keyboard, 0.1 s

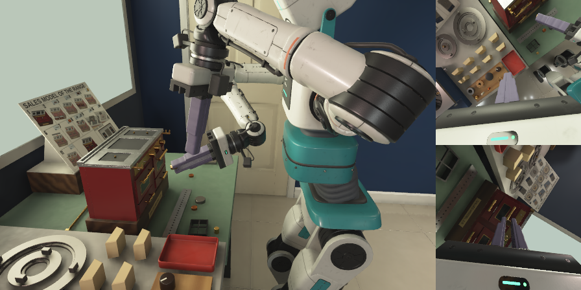R -126 386 768, -92 32 -21, -22 -89 -40, 15. L -53 228 541, -19 98 2, 59 10 80, 0. Base. Camera 592, 0 38 92, 100 1 0

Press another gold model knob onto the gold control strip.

R> a14 r3 w2 i1 j2 x15
